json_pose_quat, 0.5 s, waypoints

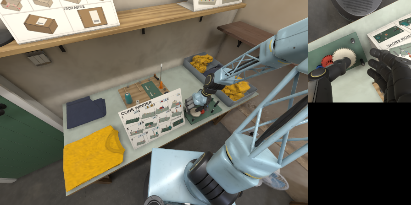R 491 -33 893, -2 16 -99, -8 98 16, 44, tips 0 -34 176, 30 33 178, 0 33 178, -30 33 178. Base. Camera 13 210 1595, 59 5 -81, 9 -100 0
{"arm": {"position": [0.491, -0.033, 0.893], "rotation": [0.005, 0.040, -0.996, -0.082], "gripper": 0.044, "thumb": [0.000, -0.034, 0.176], "index": [0.030, 0.033, 0.178], "middle": [0.000, 0.033, 0.178], "ring": [-0.030, 0.033, 0.178]}, "base": [0.000, 0.000, 0.000]}

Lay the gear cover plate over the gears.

{"arm": {"position": [0.576, -0.005, 0.886], "rotation": [0.009, 0.128, -0.990, -0.056], "gripper": 0.086, "thumb": [0.000, -0.057, 0.176], "index": [0.030, 0.055, 0.178], "middle": [0.000, 0.055, 0.178], "ring": [-0.030, 0.056, 0.178]}, "base": [0.000, 0.000, 0.001]}
